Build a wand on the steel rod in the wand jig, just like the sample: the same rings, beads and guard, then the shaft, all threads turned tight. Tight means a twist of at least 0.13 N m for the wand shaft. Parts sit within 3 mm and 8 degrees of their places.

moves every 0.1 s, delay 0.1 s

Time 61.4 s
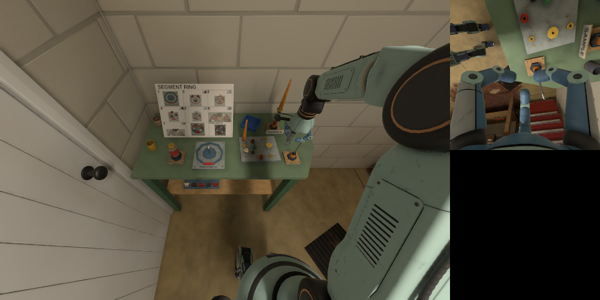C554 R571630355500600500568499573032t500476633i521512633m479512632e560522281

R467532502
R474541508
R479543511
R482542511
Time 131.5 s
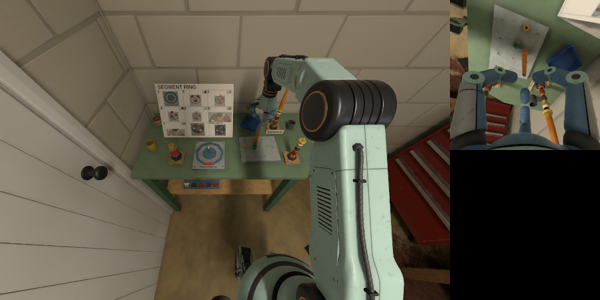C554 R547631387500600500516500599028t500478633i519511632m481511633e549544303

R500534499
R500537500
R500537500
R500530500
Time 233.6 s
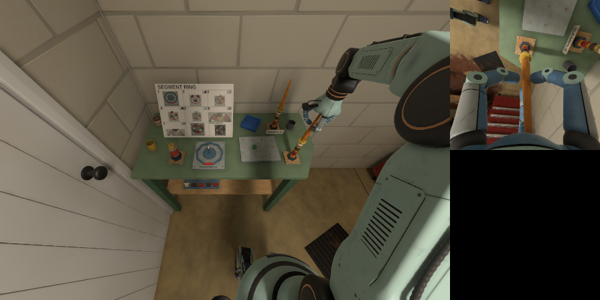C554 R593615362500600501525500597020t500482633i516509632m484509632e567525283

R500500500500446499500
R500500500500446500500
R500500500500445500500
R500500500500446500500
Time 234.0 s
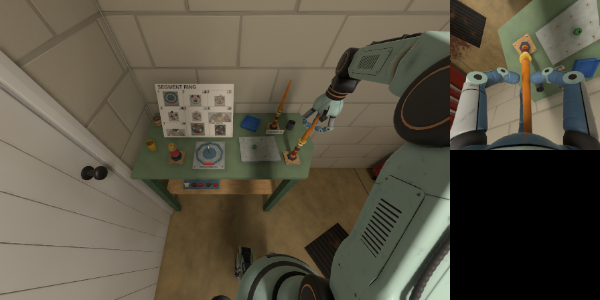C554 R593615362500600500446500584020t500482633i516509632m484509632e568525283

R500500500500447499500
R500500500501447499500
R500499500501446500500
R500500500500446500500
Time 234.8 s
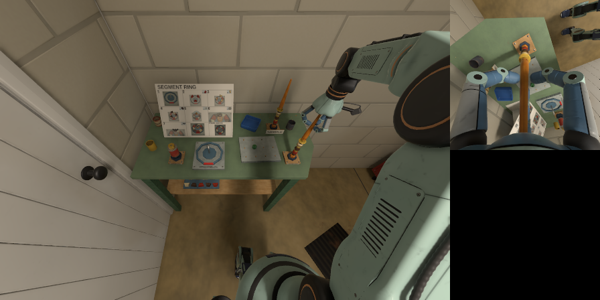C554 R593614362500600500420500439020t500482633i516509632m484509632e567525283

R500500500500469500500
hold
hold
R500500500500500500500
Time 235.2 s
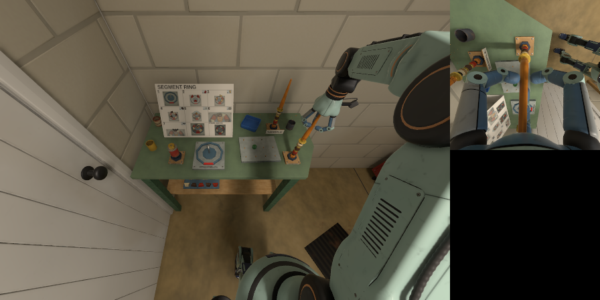C554 R593614362500600500448500414020t500482633i516509632m484509632e567525283

hold
Rt500505500i496498500m504498500
hold
Rt500505500i496498500m504498500
Rt500505500i496498500m504498500
Rt500499500i496498500m500501500
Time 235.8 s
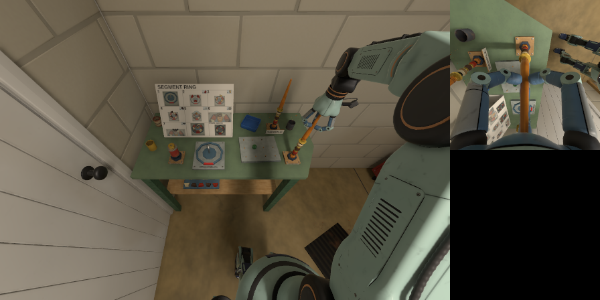C554 R593614362500600500448500414013t500486633i513507633m487507633e567525283

Ri498499500m499500500
Rt500505496i494497495m507496495
Rt500510494i489494491m513493491
R500500500500504500500t500511493i489494490m513492490
R500499500500523500500t500509494i489494491
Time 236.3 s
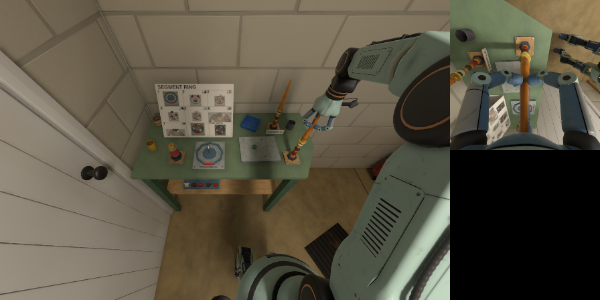C554 R593615362500600500448500414009t500488632i510506632m488507632e567525283

R500499500500544500500m512492491
R500499500500552500500t500509494i488493491m513492491
R500499500500554500500t500511493i487492489m514491489
R500499500500555501500t500512492i485492487m516490487
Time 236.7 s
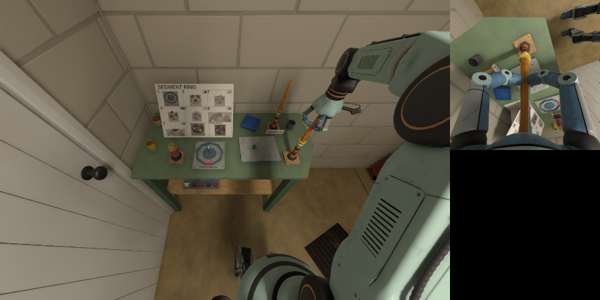C554 R593615362500600500412500453009t500488632i510506632m488507632e567525283

R500500500500554501500t500512491i484492486m516489486
R500500500499555500500
R500500500499554500500t500512491
R500500500500553501500
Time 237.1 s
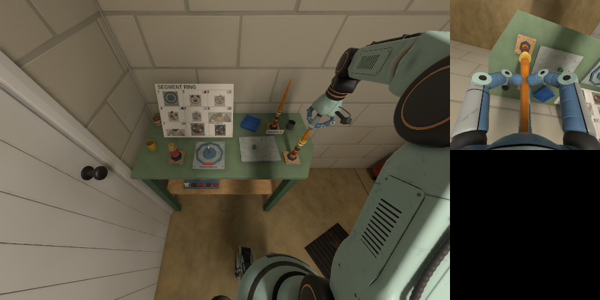C554 R593615362500600500411500545009t500488632i510506632m489508632e567525283

R500500499500554501500
R500500499500554500500
R500500500499554500500
R500500500499554501500
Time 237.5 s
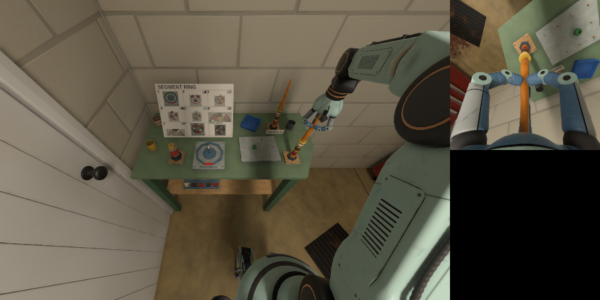C554 R593615362500600501463500593009t500488632i510506632m489508632e567525283

R501500500500555501500
R500500500500553500500
R500499500500554500500
R500500500500555500500
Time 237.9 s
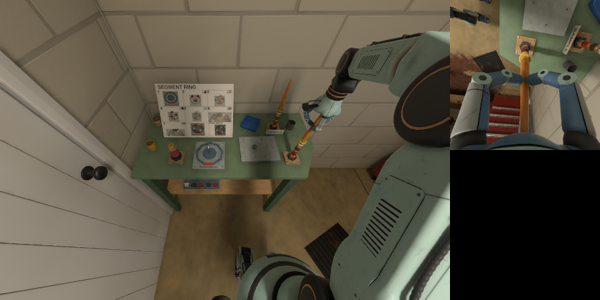C554 R593615362500600500543500590009t500488632i510506632m489508632e567525283

R500500500500554501500
R500500500500555501500
R500500500500554500500
R500500500500555500500
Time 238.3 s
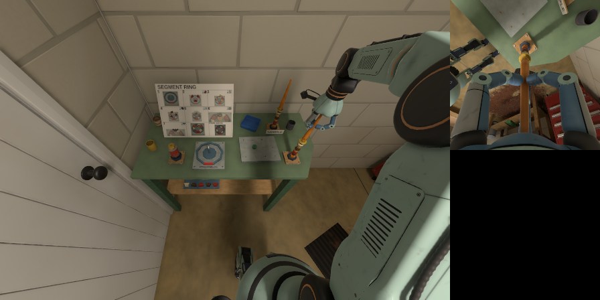C554 R593615362500600500596500528009t500488632i510506632m489508632e568525283

R500500500500554501500
R500500500500555501500
R500500500499554500500
R500500500499554500500
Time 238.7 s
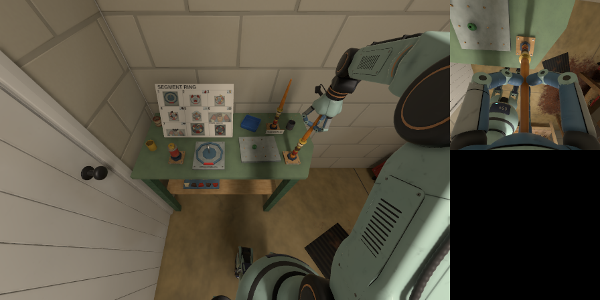C554 R594615362500600501585501448009t500488632i510506632m489508632e568525283

R500500500500554500500
R500500500500555500500
R500499500500551500500
R500499500500531500500i483493487
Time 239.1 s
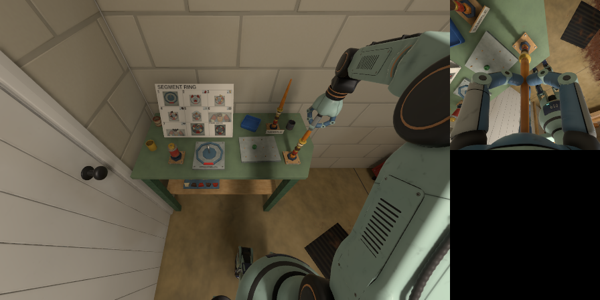C554 R594615362500600500519500402009t500488632i510506632m489508632e568525283

R500499500500511500500
Rt500511492i485494489m515490488
Rt500508494i488496491m512492490
hold
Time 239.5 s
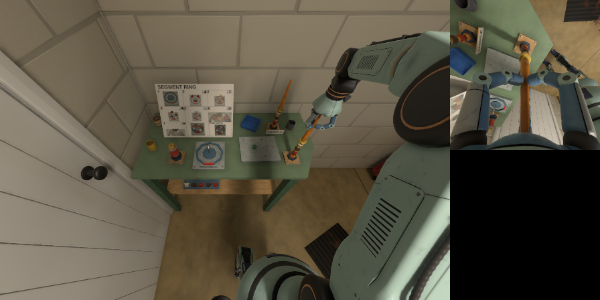C554 R594615362500600500491500400009t500488632i510506632m488508632e568525283

hold
Ri488496492
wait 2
R500499499500497500500t500504497i494498496m507496495
R500499499500491500500t500500499i499500500m501500500
R500499500500473500500t500498500i502501500m498501500
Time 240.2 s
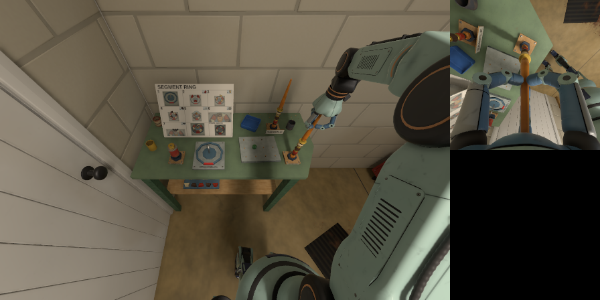C554 R594615362500600500495500400009t500488632i510506632m488508632e567525283

R500499500500455500500t500496500i504502500m496502500
R500500500500448500500t500494500i506502499m496503499
R500500500501446500500i505502500m496502500
R500500500501447500500m499500500
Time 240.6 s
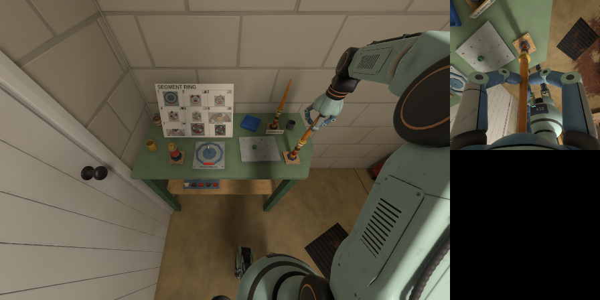C554 R594614362500600500558500419018t500483632i514508632m485510632e568525283

R500500500500447500500
R500501500500447499500
R500500500500446499500
R500500500500446500500
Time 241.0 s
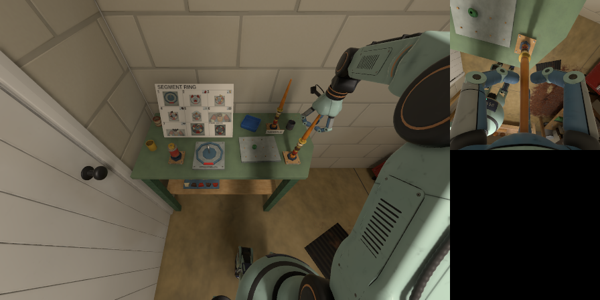C554 R594614362500600500599500487021t500481632i516509632m484509632e567525283

R500500500500446500500
R500500500500446500500
R500500500500447500500
R500500500500447500500
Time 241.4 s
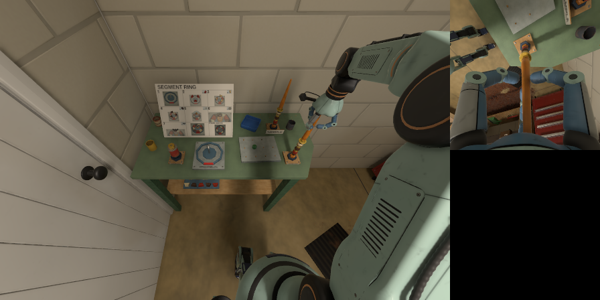C554 R593614362500600500570500571021t500481632i516509632m484509632e567525283

R500500500501446500500
R500500500501447500500
R500500500500446500500
R500500500500446499500
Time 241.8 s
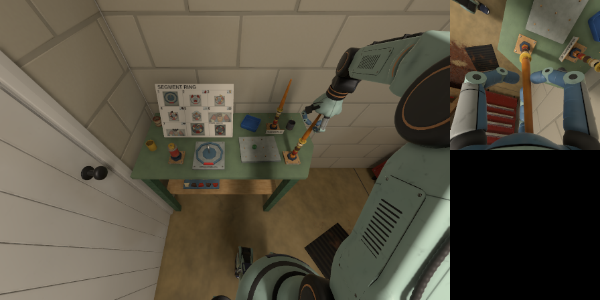C554 R593614362500600501505499600021t500481632i516509632m484509632e567525283

R500500500500447499500
R500500500500447500500
R500500500500447500500
R500500500500446500500
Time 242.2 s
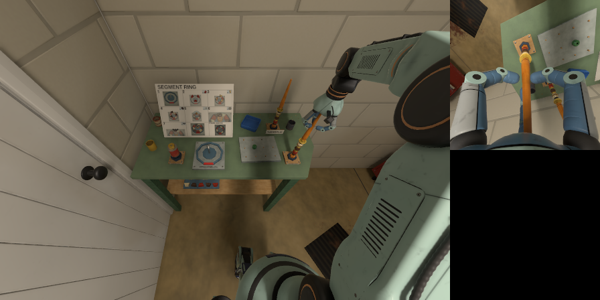C554 R594614362500600500430500571021t500481632i516509632m484509632e568525283

R499500500501447499500
R500500500501447499500
R500500500500445500500
R500500500500445500500
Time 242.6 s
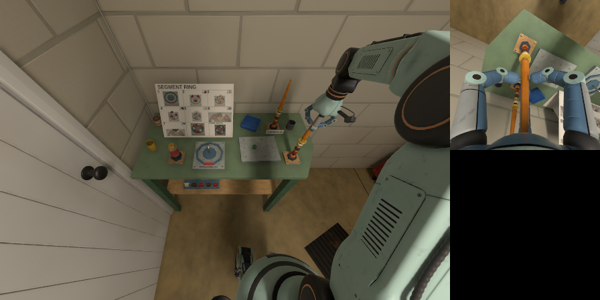C554 R593614362500600500400500498021t500481632i516509632m484509632e567525283

R500500500500446499500
R500500500501447499500
R500500500500450500500
R500500500500469500500
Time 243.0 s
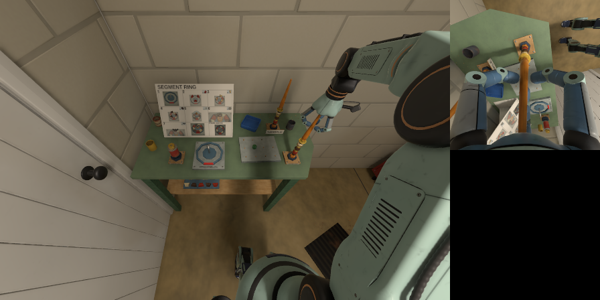C554 R593614362500600500433500425021t500481632i516509632m484509632e567525283

hold
hold
hold
Rt500506500i496498500m504498500
hold
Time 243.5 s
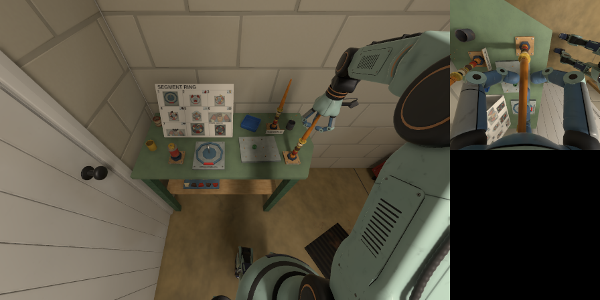C554 R593614362500600500448500414021t500481632i516509632m484509632e567525283

Ri496498500m504498500
Rt500504500i496498500m504497500
Rt500499500i496498500m500499500
Ri496498500m499500500
Rt500503498i497499498m504497497
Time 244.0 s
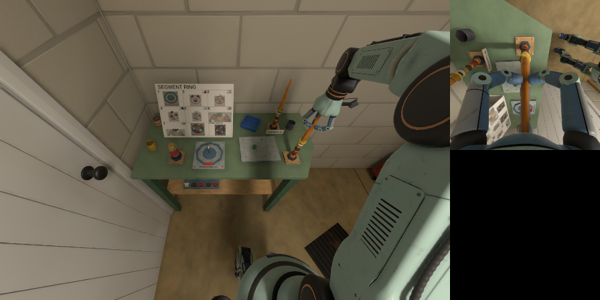C554 R593614362500600500448500415011t500486633i511506633m487507633e567525283

Rt500509495i492496493m511494492
Rt500511494i490494491m514492490
hold
R500499500500512500500
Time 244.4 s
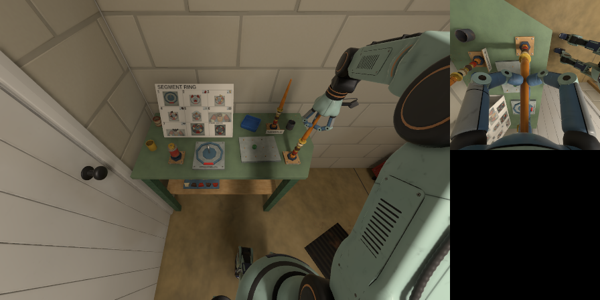C554 R593615362500600500448500415009t500488632i510506632m488507632e567525283

R500500500500534500500
R500500500500549500500t500509494i489494491m513491490
R500500500499554501500
R500500500499555501500t500511492i487493489m514490488
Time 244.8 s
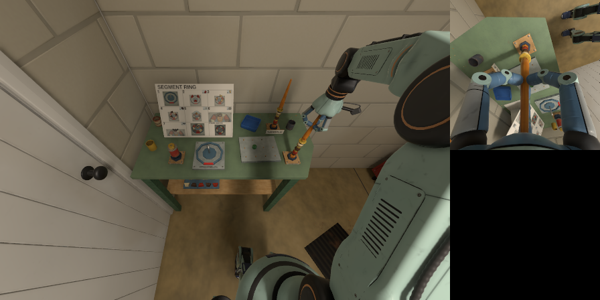C554 R593615362500600500411500454009t500488632i510505632m489507632e567525283

R500500500500555500500t500512492i485492488m516489487
R500500500500555500500t500512491i484492487m516489486
R500500500500554501500
R500500500499554501500
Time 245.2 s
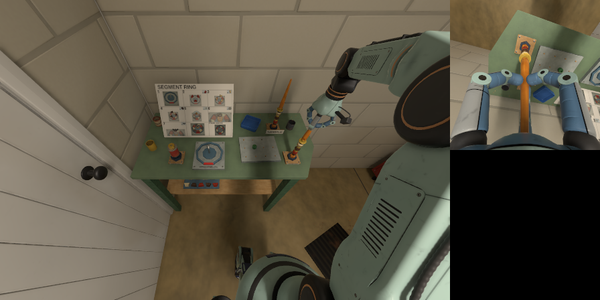C554 R593615362500600501406500535008t500488632i510505632m489507632e567525283

R500500500499554500500
R500500500500554500500
R500500500500555500500
R501500499500554501500
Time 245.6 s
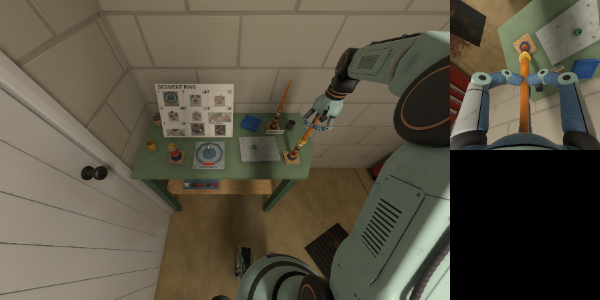C554 R593615362500600500463500593008t500488632i510505632m489507632e567525283

R500500500500554501500
R500500500499555501500
R500500500499554500500
R500500500500554500500
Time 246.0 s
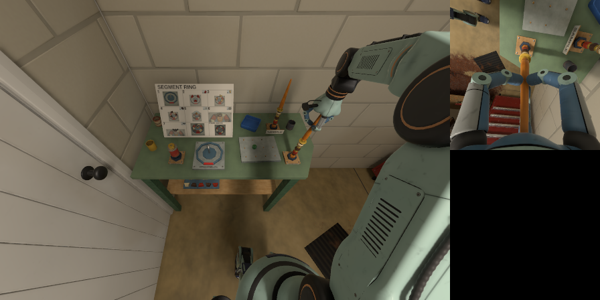C554 R593615362500600500544500590009t500488632i511505632m489507632e568525283

R500500500500554500500m516488486
R500500500500553501500
R500500500500555501500
R500500500500555500500
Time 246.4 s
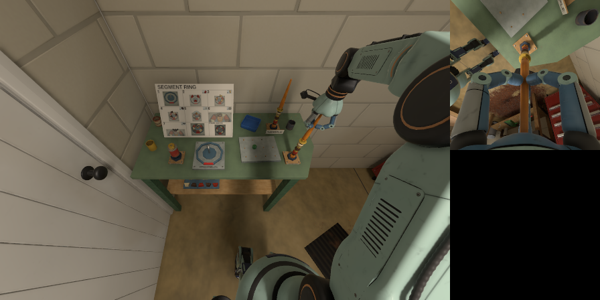C554 R593615362500600500596500528008t500488632i510505632m489507632e568525283

R500500500500555500500
R500500500500554500500
R500500500499554501500
R500500500500555501500
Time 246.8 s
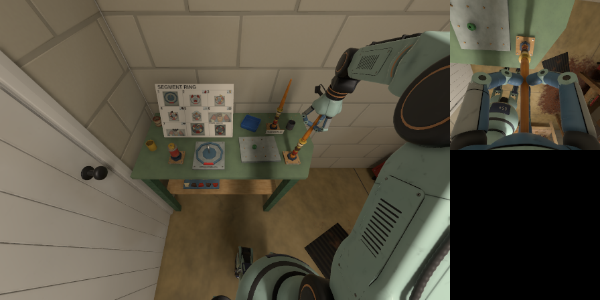C554 R593615362500600500585500447008t500488632i510505632m489507632e567525283

R500500500500554500500
R500500499500554500500
R500500500500554500500m515487486
R500500500499542500500
